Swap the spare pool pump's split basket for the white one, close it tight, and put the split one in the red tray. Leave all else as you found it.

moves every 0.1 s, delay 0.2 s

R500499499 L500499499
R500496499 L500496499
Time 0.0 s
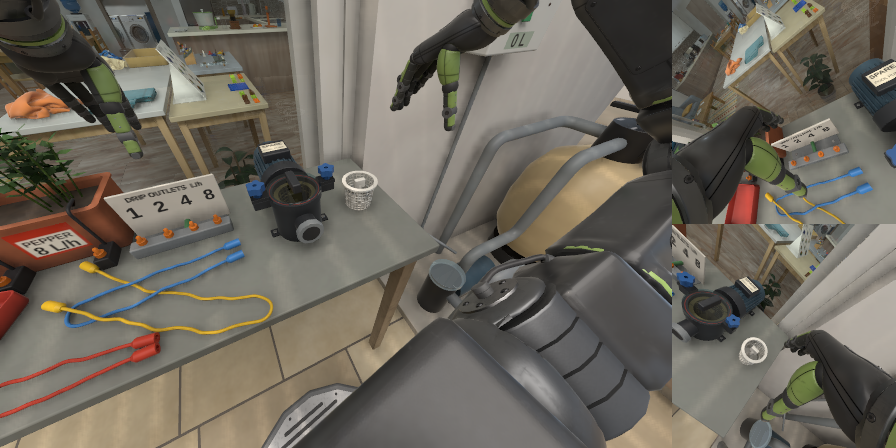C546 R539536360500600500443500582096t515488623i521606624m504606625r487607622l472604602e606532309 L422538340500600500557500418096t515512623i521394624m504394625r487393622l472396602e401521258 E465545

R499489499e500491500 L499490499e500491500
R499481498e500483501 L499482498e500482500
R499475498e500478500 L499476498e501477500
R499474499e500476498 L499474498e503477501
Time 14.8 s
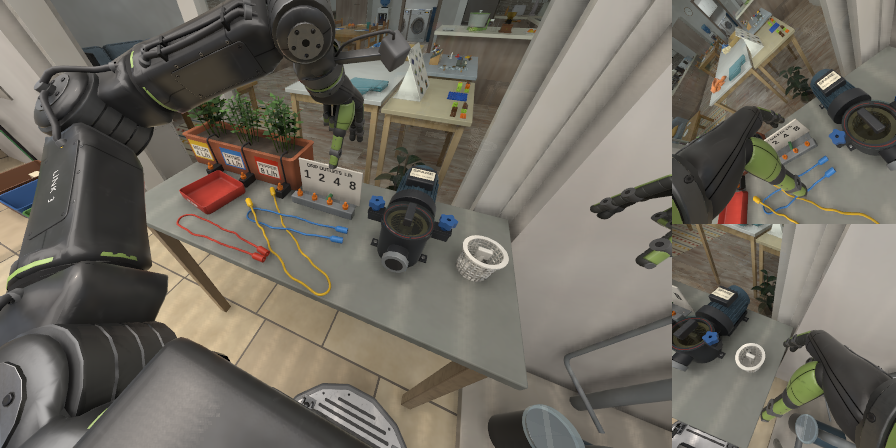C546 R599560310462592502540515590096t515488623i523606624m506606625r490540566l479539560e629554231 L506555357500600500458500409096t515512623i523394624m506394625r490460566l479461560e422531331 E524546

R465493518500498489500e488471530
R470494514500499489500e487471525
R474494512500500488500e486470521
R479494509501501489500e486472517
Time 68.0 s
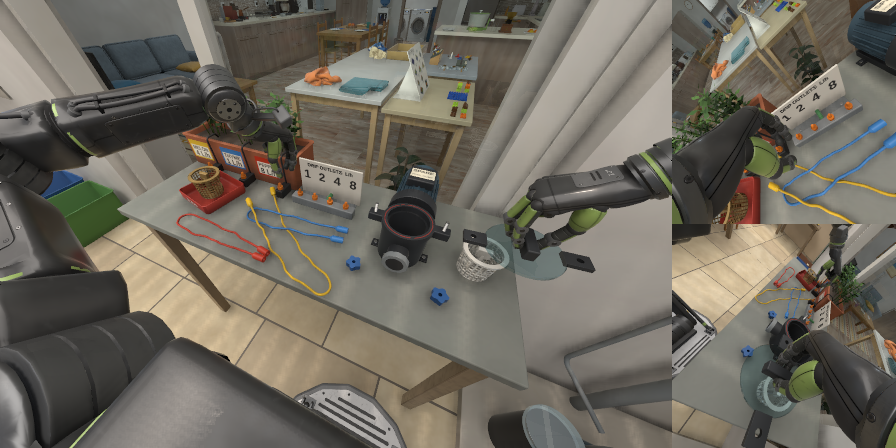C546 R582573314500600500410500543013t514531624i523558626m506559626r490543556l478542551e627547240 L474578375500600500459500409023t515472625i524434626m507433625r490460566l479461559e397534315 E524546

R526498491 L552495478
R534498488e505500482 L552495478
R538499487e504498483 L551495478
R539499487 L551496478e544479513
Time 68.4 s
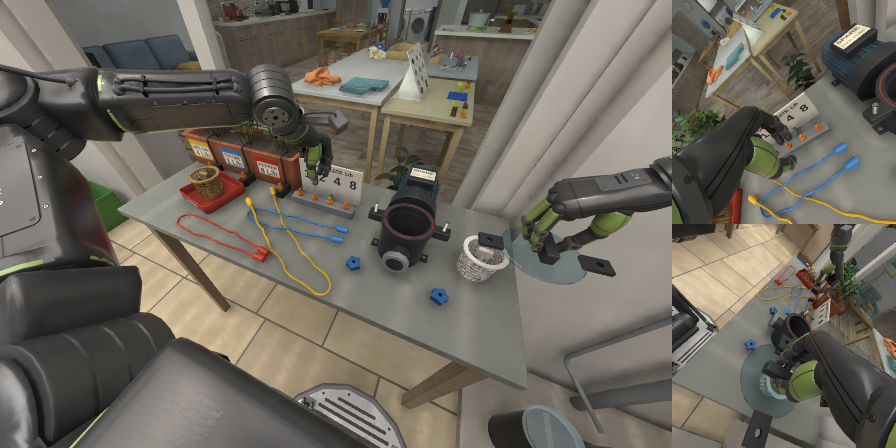C546 R592573310500600500410500543013t514531624i523558626m506560626r490543556l478542551e628548234 L496577366499600500459500409023t515472625i524434626m507433625r490460566l479461559e411525323 E524546

R538499487 L550496479e547480511
R537497488 L551494480e549482509
R537499488 L550497479e550487507
R537498488 L550496479e551489504
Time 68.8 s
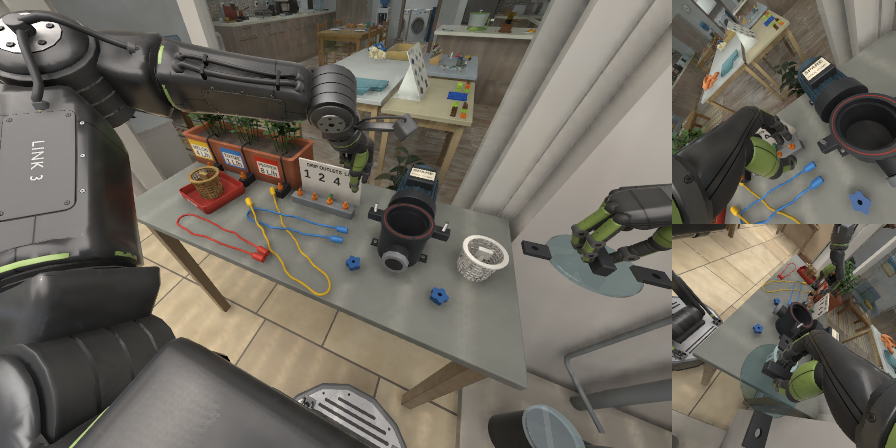C546 R611573304499600501410499543013t514531624i523558626m506560626r490543556l478542551e629548228 L521575356499600500459500409023t515472625i524434626m507433625r490460566l479461559e432515328 E524546

R533498489 L550495479e552491501
R526498491 L549495479500499499500e552493497
R517498494 L549496479e551496494
R507498497 L549496479e552499492
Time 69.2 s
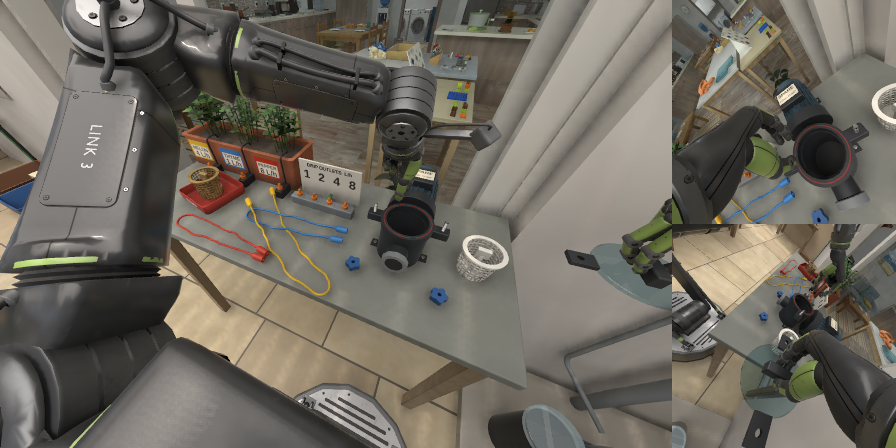C546 R625573299499600501410499543013t514531624i523558626m506560626r490543556l478542551e629548225 L544574346500600500460499408023t515472625i524434626m507433625r490460566l479461559e454511328 E524546

L549495479e552501489
L549495480e551503486
L549501479e551509485
L547508480e548522490
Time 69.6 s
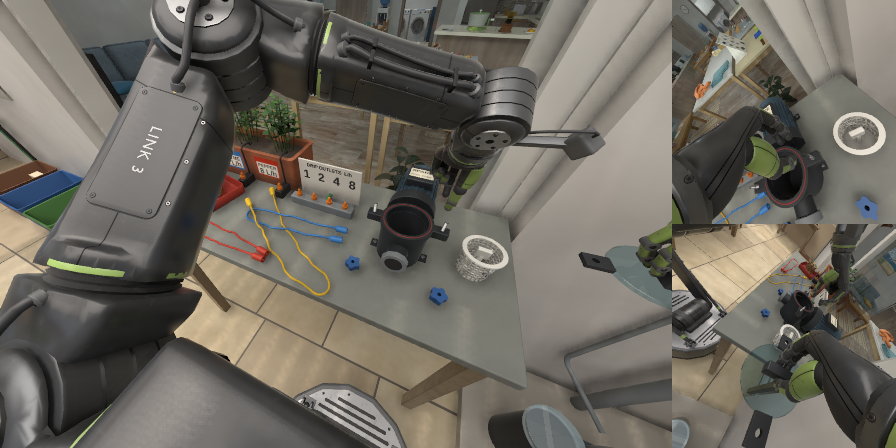C546 R626573299500600501410500543013t514531624i523558626m506560626r490543556l478542551e629548225 L563573338500600500460499408023t515472625i524434626m507433625r490460566l479461559e477511323 E524546

L540520483e543537497
Rt503516495m500493497 L529534488e533546503
L517539492e523544505
L507532496e512536506
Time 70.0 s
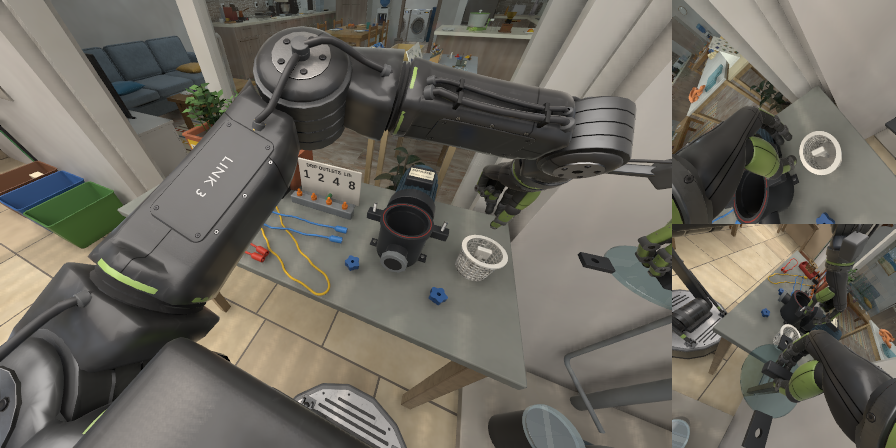C546 R626573299500600500410500543013t514531624i523558626m506559626r490543556l478542551e629548226 L581582331499600500460499408023t515472625i524434626m507433625r490460566l479461559e494525321 E524546

L500519499501499500500e506524504
L499507499
L499500499
hold
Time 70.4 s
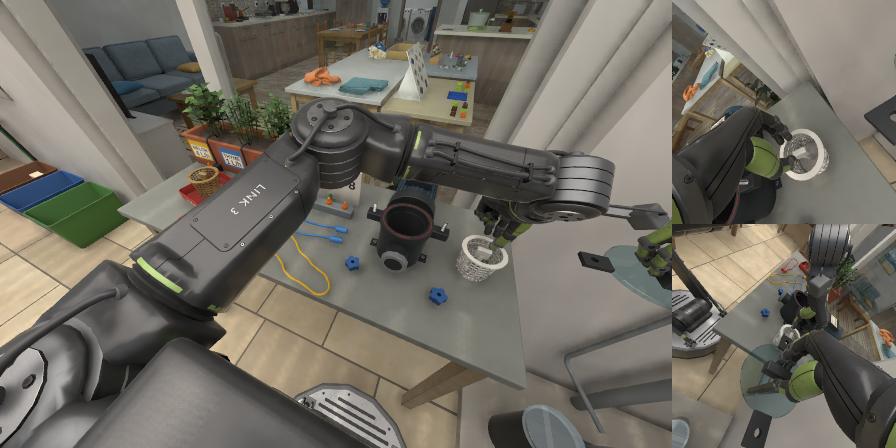C546 R625573299500600500410500543013t514531624i523558626m506559626r490543556l478542551e629548225 L583592330499600500461500408023t515472625i524434626m507433625r490460566l479461559e498536323 E524546

hold
hold
R498498500
R497498500 L497499500
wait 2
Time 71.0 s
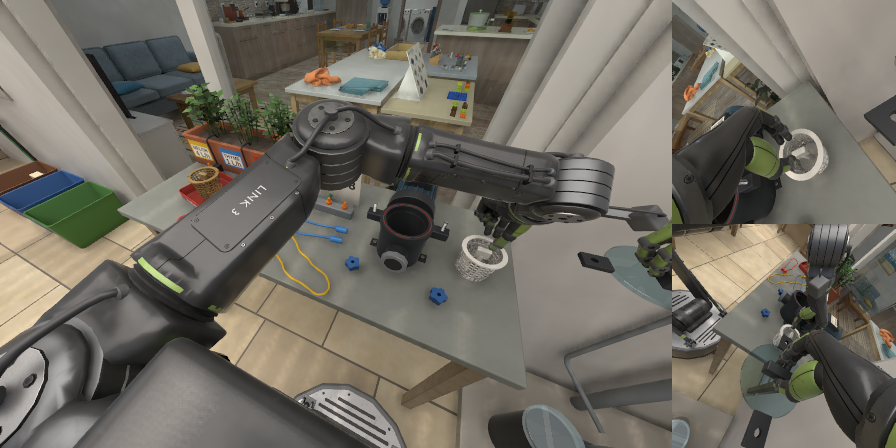C546 R625573299500600500410500543013t514531624i523558626m506559626r490543556l478542551e629548226 L583592330500600500461500408023t515472625i524434626m507433625r490460566l479461559e497536323 E524546

L498498500
hold
L499499499500501500500
L500506499500504499500e500510503
L501513499500507499500e499520506
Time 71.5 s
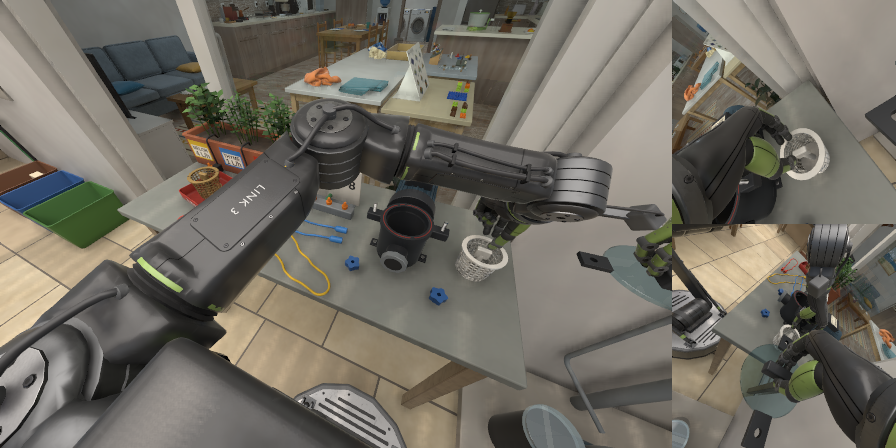C546 R625573299500600500410500543013t514531624i523558626m506559626r490543556l478542551e629548226 L583592330499600500460500408023t515472625i524434626m507433625r490460566l479461559e497536323 E524546

L500515500500506500500e499524506
L500514499500504500500e500523504
L500513499e500518502
L499511499t500494500i500506500m500504501e500515501
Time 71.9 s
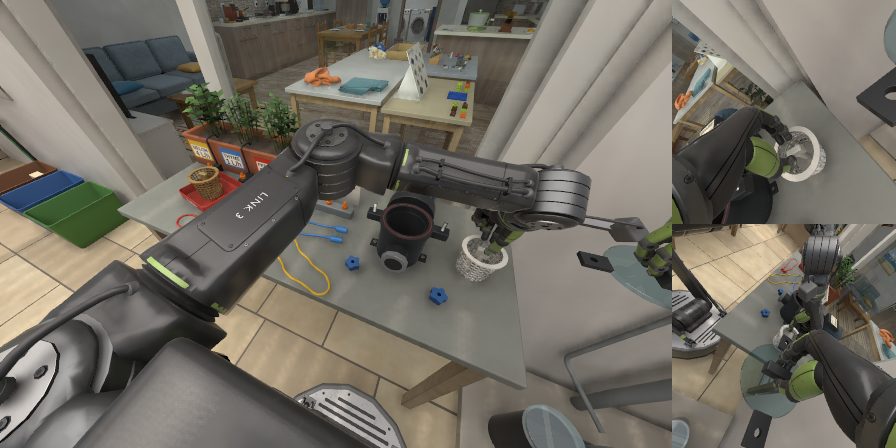C546 R625573299500600500410500543013t514531624i523558626m506559626r490543556l478542551e629548225 L584599330500600500452500412023t515472625i524434626m507433625r490460566l479461559e496545326 E524546

L499506499e501511500
L499502499t500494500i500506500m500505500e501503499
Lt500495500i500506500m500506500e501501499
Lt500496500m500506500
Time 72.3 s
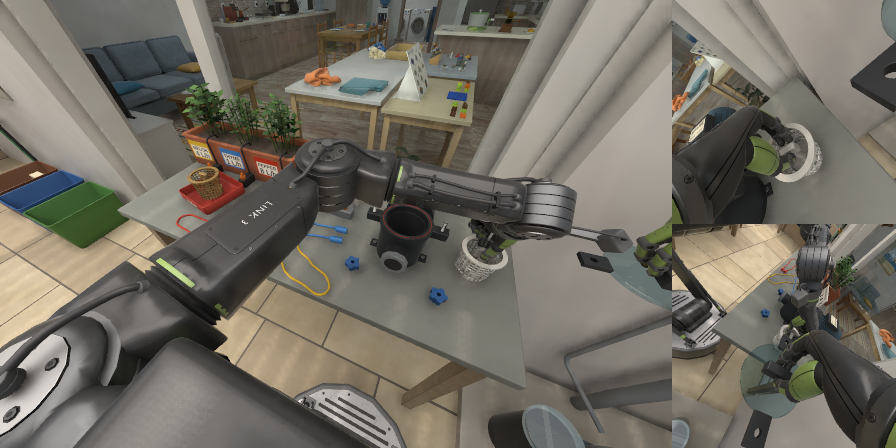C546 R625573299500600501410500543013t514531624i523558626m506559626r490543556l478542551e629548225 L584601330500600500452500412013t515467625i524440626m507437626r490460566l479461559e496549326 E524546

Lt500497499i499503499m500501499
Lt501490497i499504498m499502498r500500499l500500499
Lt502484494i498507497m499505497r500500497l501500497
Lt502483494i498508497m499507497
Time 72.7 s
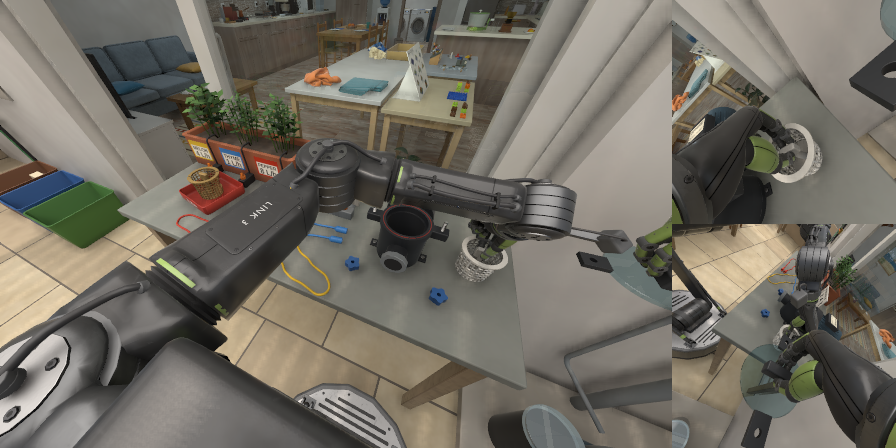C546 R625573299500600500410500543013t514531624i523558626m506559626r490543556l478542551e629548225 L584602330500600500452500412008t515465625i524442626m506440625r490460565l478461559e496549326 E524546

L498497500t502484494i498509497r500500497l501500497
L498489500r500500497
L499479499r500500497l500500498
L498466499i499510496r500500497l500500498
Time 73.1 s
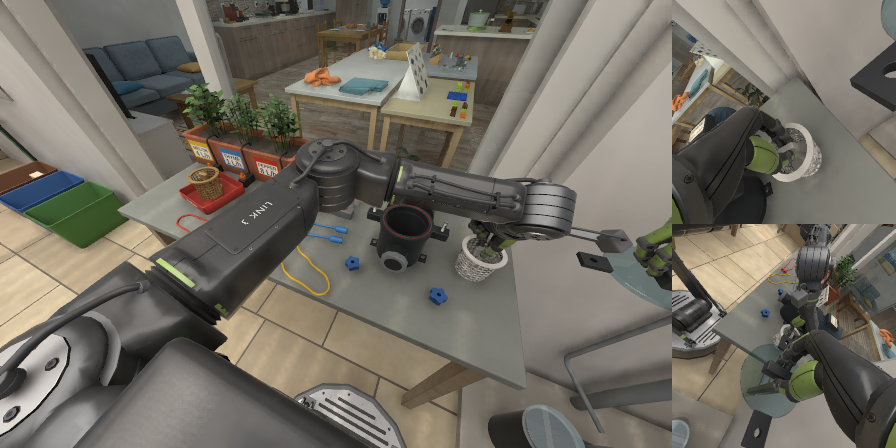C546 R625573299500600500410500543013t514531624i523558626m506559626r490543556l478542551e629548225 L584600330500600500452500412007t515463624i523442626m506441625r490460562l479460556e496549326 E524546

L497454500500499500500
L493447502r500499497l500499498e496473497
L487446503500499500500e492469498
L477451508e480466502
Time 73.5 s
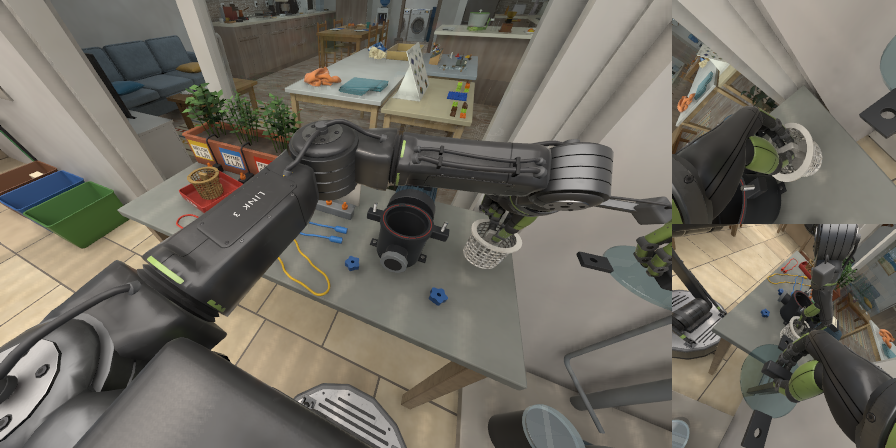C546 R625573299500600500410500543013t514531624i523558626m506559626r490543556l478542551e629548225 L583582330500600500453500412007t515464624i524443625m506441625r490460559l479460553e495539326 E524546

Rt503516495i499488495 L467458511500499500500r499499499l500499499e471469506
L457468514499498500500e463480512
L451477516e458490515
L449484517500499500500r500498499l500499499e455495515
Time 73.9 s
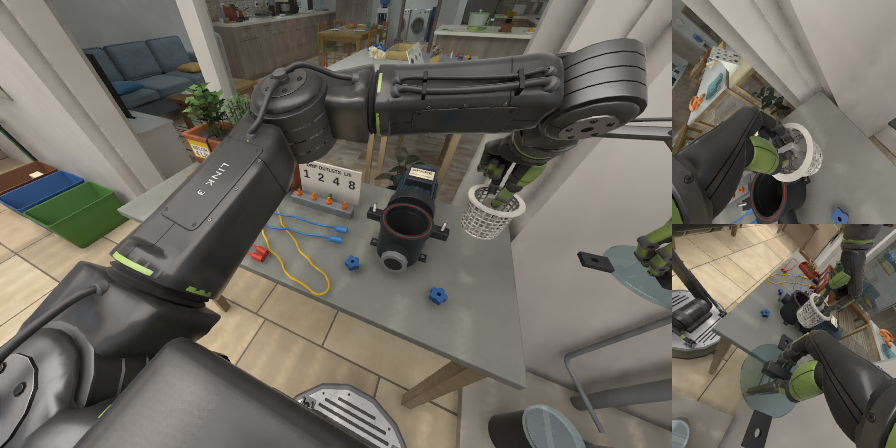C546 R625573299500600501410500543013t514530624i524557625m506559626r490543556l478542551e629548226 L570564335500600500455500411007t515464624i524443625m506441625r490459557l478459552e482527329 E524546

L449490517500499500500e454499513
L452502515500499500500e456505511
L458516513500499500500
L473523509500499501500
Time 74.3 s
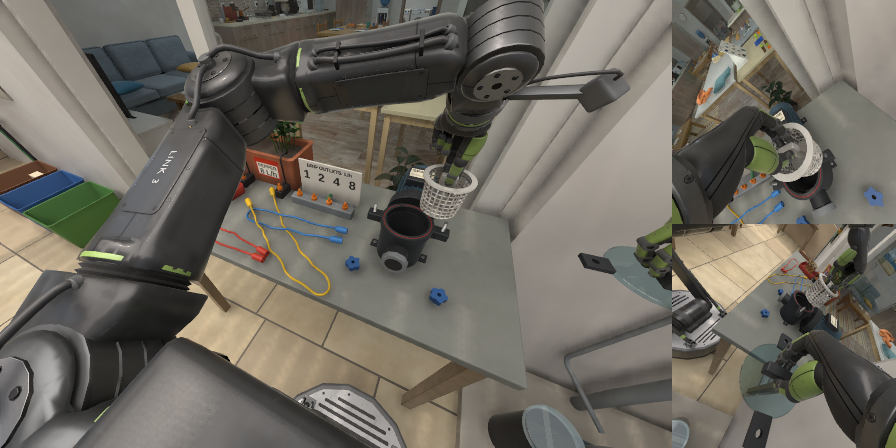C546 R625573299500600500410500543013t514530624i524557625m506559626r490543556l478542551e629548225 L546562343501600500457500410007t515464624i524443625m506441625r490457556l478458551e462526335 E524546

L488523504500499501500
L497514500
L499504499
hold
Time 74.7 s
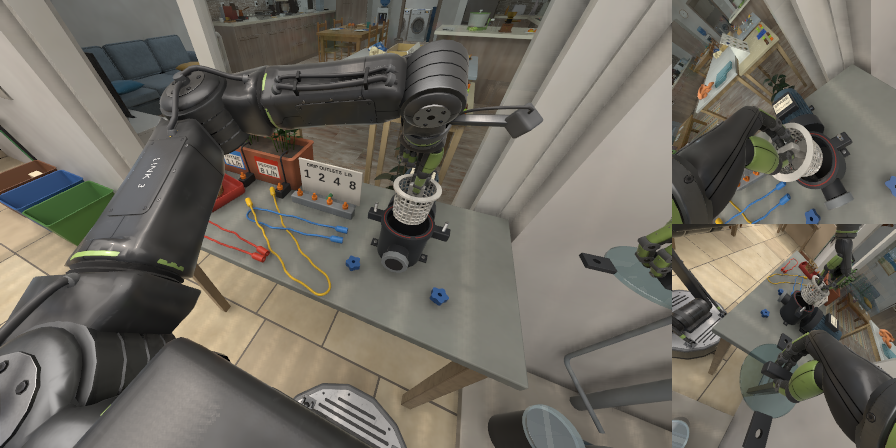C546 R626573299500600501410500543013t514530624i524557625m506559626r490543556l478542551e629548225 L541569345500600500457500409007t515464624i524443625m506441625r490457556l478458551e455532337 E524546

hold
L498507499501500499500
L498516499502500499500
Rt504517495 L498523499
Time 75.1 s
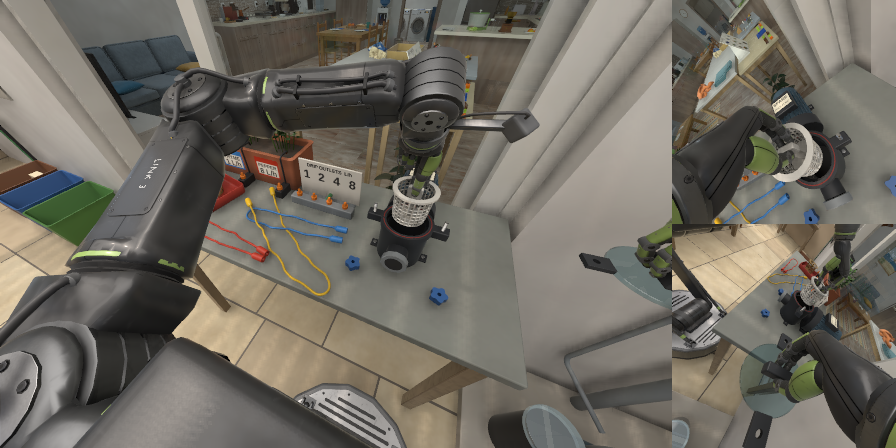C546 R625573299500600501410500543013t514530624i524557625m506559626r490543556l478542551e629548225 L541572345501600501457501410007t515464624i524443625m506441625r490457556l478458551e455532338 E524546

L499526499502500500500
L499529499e501513503
L499528499e502511502
L499522500
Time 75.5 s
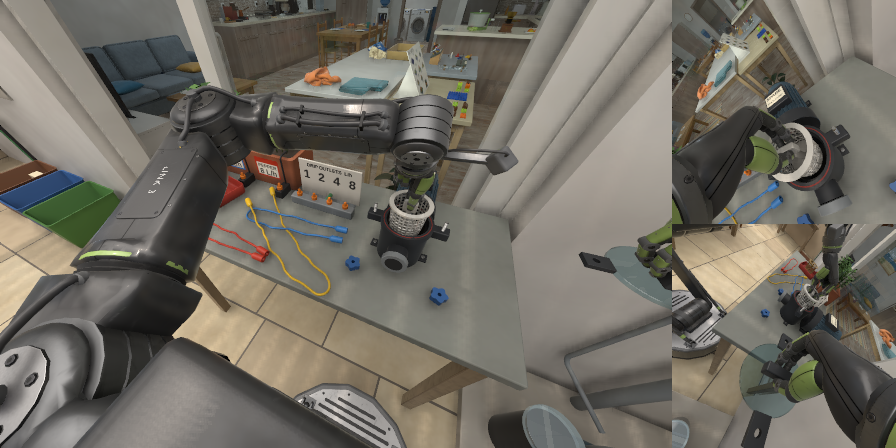C546 R625573299500600500410500543013t515530624i524557625m506559626r490543556l478542551e629548225 L541583345501600503457503410007t515464624i524443625m506441625r490457556l478458551e454538339 E524546

L499517499
L498513499
L498511499
L499509500
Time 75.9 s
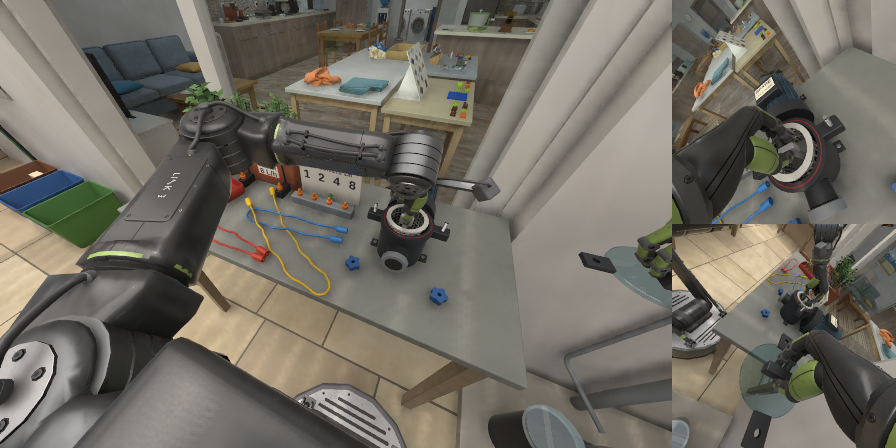C546 R625573299500600500410500543013t515530624i524557625m506559626r490543556l478542551e629548225 L541591345501600503457503410007t515464624i524443625m506441625r490457556l478458551e454542340 E524546

L499507500t502488496i498507497m500505498
L498503498t501496499i499503499m500502499
L497501496t500501500i500499500m500499500
L497501496t500503500i500497500m500497500
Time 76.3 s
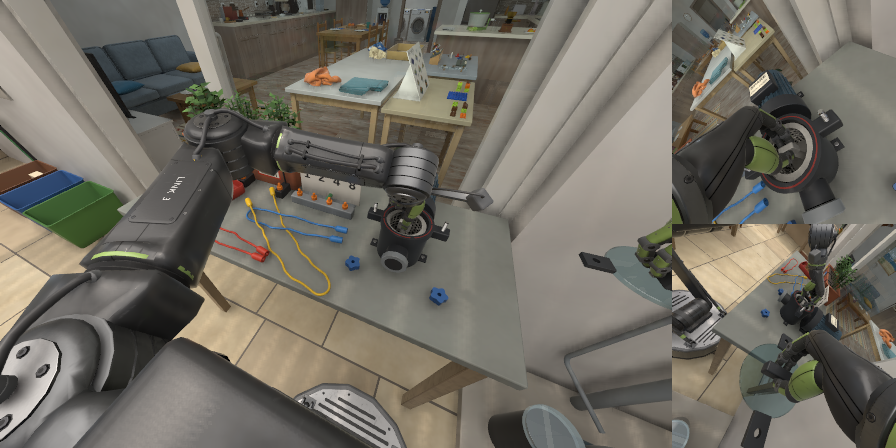C546 R625573299500600501410500543013t515530624i524557625m506559626r490543556l478542551e629548225 L541594345501600503457503410007t515464624i524442625m506441625r490457556l478458551e455544340 E524546

Lt500505500i500495500m500495500
Lt500510500i500490500m500491500r500502504l501502503
Lt500508500r500501503l501503504
Li500496500m500497500r500502506l500501503
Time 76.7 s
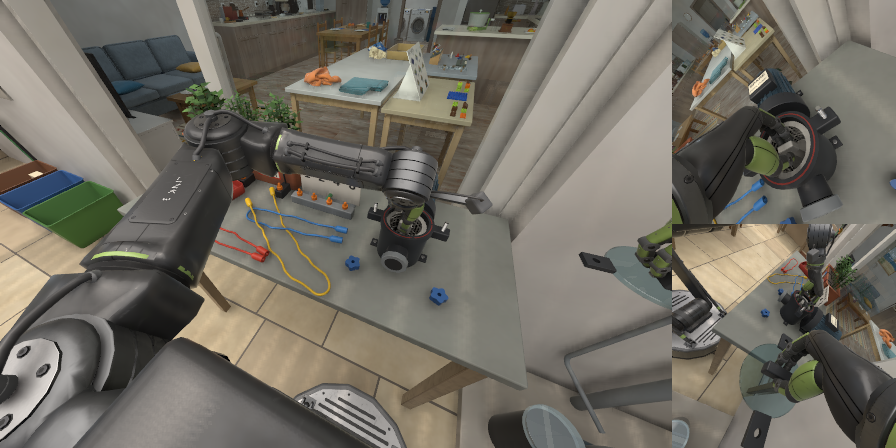C546 R625573299500600500410500543013t515530624i524557625m506559626r490543556l478542551e629548225 L541595344501600503457503410023t515472624i524433626m506432625r490458558l478459553e454544340 E524546

Lr500501505l500501502
R497498501 L499497500m500501500r500500504l500500502
R490498504 L499489500r500500502
R480499509 L498478500500501499500t500506500i499494500m500494500r500500502l500500502
